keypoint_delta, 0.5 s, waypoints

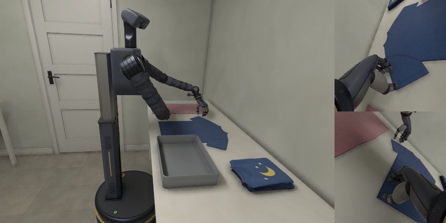R -15 551 1339, 0 100 0, 98 0 18, 41, tips 15 19 124, 21 75 125, 4 75 125, -12 75 122, -28 77 109. L 318 552 1453, -1 100 0, -63 0 77, 40, tips 15 -19 124, 21 -74 125, 4 -75 125, -12 -75 122, -27 -78 109. Base. Camera 592, 1 35 94, 100 -4 0

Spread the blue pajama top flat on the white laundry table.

R499525501505499501496499500t501499500i500500499m500500500r500500500 L499522499503500497498500504t500500500i500500501m500500500r500500500 B500500500
